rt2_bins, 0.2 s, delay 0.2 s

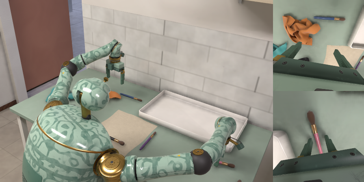R 666 -367 20, -1 0 -100, -89 -46 1, 41. L 609 377 170, -1 0 -100, 15 -99 0, 110. Base. Camera -290 -861 972, 57 65 -50, 76 -65 2

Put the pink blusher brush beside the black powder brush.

0 128 128 125 128 128 128 159 128 128 128 128 128 128 0 128 128 128
